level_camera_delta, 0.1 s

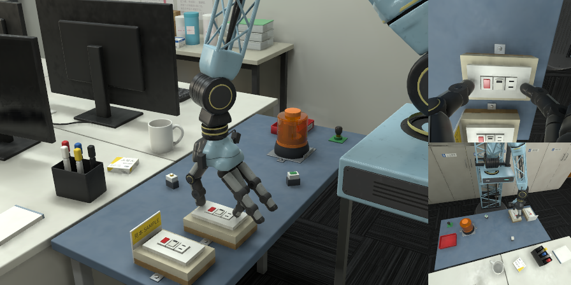R -8 609 1022, 3 100 -2, 82 -3 -57, 81, tips 0 -57 176, 30 124 157, 0 47 178, -30 125 157. Camera 685, -1 40 92, 100 4 0

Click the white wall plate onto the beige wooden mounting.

R500501500500500500492t500505499i500500500m500497500r500500500
